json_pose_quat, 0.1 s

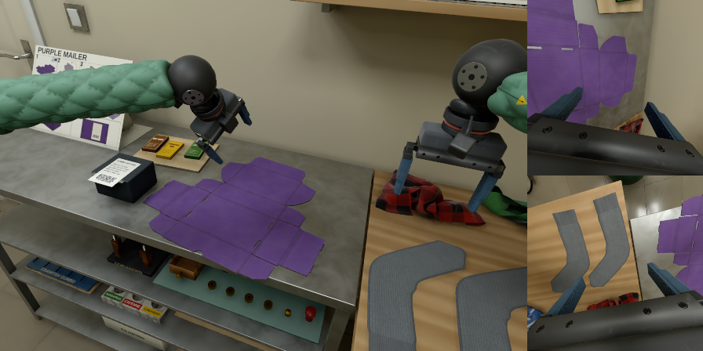R 750 -282 238, -1 -1 -100, 0 100 -1, 110. L 846 150 199, 55 -12 -83, 78 -28 56, 110. Base. Camera 242 -136 563, 78 26 -57, 35 -94 5
{"right": {"position": [0.750, -0.282, 0.238], "rotation": [0.007, 0.001, -1.000, 0.003], "gripper": 0.110}, "left": {"position": [0.846, 0.150, 0.199], "rotation": [0.219, 0.777, 0.557, 0.197], "gripper": 0.110}, "base": [0.000, 0.000, 0.000]}

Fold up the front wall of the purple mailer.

{"left": {"position": [0.834, 0.178, 0.185], "rotation": [0.144, 0.774, 0.602, 0.136]}}
